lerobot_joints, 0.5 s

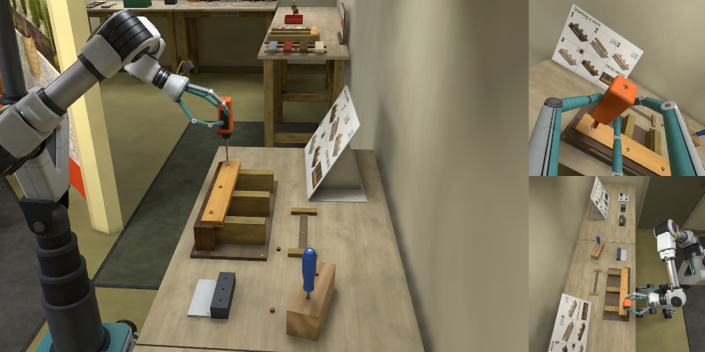R joints 132 -13 -99 96 -108 88 20, 504 233 278, 84 -1 -54, 0 -100 2, 40, tips 0 -36 199, 17 13 198, -18 12 198. Torso joints 330. Base. Camera 699 -1232 815, -5 89 -45, 100 4 -2
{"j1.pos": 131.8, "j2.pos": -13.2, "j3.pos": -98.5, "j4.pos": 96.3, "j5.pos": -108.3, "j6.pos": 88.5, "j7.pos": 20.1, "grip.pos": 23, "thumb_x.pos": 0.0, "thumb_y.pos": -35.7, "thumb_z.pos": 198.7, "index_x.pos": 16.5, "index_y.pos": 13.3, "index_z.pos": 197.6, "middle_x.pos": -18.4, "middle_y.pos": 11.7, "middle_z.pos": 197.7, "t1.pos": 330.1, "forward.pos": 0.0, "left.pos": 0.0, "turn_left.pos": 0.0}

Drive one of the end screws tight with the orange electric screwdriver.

{"j1.pos": 131.5, "j2.pos": -13.5, "j3.pos": -98.8, "j4.pos": 96.6, "j5.pos": -108.6, "j6.pos": 88.5, "j7.pos": 20.8, "grip.pos": 14, "thumb_x.pos": 0.0, "thumb_y.pos": 6.5, "thumb_z.pos": 184.8, "index_x.pos": 5.4, "index_y.pos": -17.5, "index_z.pos": 188.3, "middle_x.pos": -4.8, "middle_y.pos": -17.2, "middle_z.pos": 187.8, "t1.pos": 330.2, "forward.pos": 0.0, "left.pos": 0.0, "turn_left.pos": 0.0}
